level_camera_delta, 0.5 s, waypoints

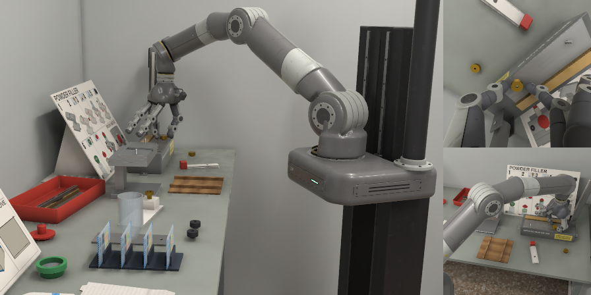R -194 393 1961, -4 100 -3, -74 -5 -67, 32, tips 0 -29 176, 30 122 159, 0 26 178, -30 123 158. Base. Camera 493, 0 22 98, 100 -2 0

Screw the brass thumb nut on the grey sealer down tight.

R499502501500424500480t500511497i500500499m500485497r500499502 B500500500
